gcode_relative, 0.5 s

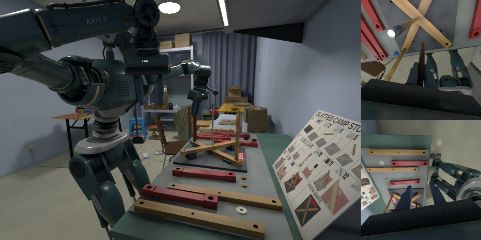R 377 -281 336, -6 18 -98, -97 -24 2, 43. L 399 146 234, -24 11 -96, -42 -91 0, 15. Base. Camera 604 -720 375, -31 93 -19, 95 31 -3

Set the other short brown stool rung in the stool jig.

T2 G91 G1 X-25.1 Y-85.9 Z-3.0 A-0.1 B-0.1 C-4.6 S0.0
